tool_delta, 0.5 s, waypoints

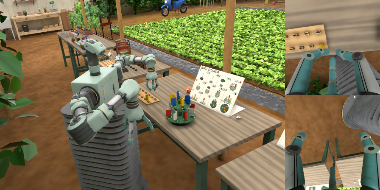R -89 664 998, 1 100 0, 30 0 95, 142, tips 0 -82 147, 71 41 147, -71 41 147. L 14 786 1804, 0 100 0, 76 0 -64, 20, tips 0 18 146, 16 -9 146, -15 -9 146. Base. Camera 942, -4 42 91, 100 9 0

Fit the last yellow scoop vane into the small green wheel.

R500500500 L511442551500500525501i500500500m501500500 B500500500
